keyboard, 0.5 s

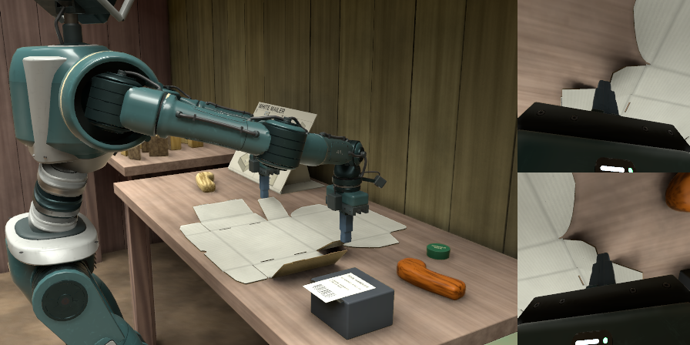R 205 484 1249, 1 100 -1, 45 -1 -89, 0. L 11 485 1620, 0 100 1, 46 1 -89, 0. Base. Camera 543, 0 25 97, 100 1 0

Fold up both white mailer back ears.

R> d9 f24 s17 i2 j1 L> a9 f24 w17 k2 l1
